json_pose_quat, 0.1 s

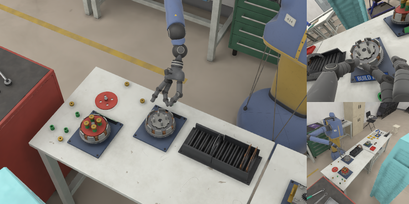R 866 -230 123, 70 41 -58, 17 -89 -43, 46, tips 0 -5 173, 15 103 172, -15 24 177. Base. Camera 1785 641 1749, -42 -45 -79, -71 71 -3
{"arm": {"position": [0.866, -0.230, 0.123], "rotation": [0.237, -0.890, 0.010, -0.390], "gripper": 0.046, "thumb": [0.000, -0.005, 0.173], "index": [0.015, 0.103, 0.172], "middle": [-0.015, 0.024, 0.177]}, "base": [0.000, 0.000, 0.000]}

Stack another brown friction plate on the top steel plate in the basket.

{"arm": {"thumb": [0.000, -0.005, 0.174], "middle": [-0.015, 0.023, 0.178]}}
